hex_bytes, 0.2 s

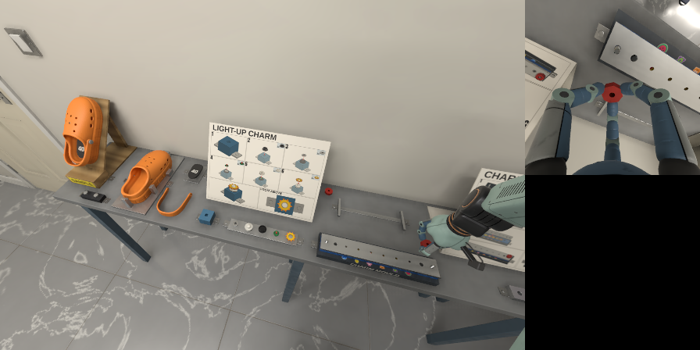R 506 648 283, 9 99 12, -95 5 30, 25, tips 0 -22 146, 18 11 146, -16 9 146. Base. Camera 730, 0 76 65, 100 0 0

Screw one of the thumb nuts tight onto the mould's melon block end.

8F07CC7DC7828DC3BBECE800800800800800800800800800800800800
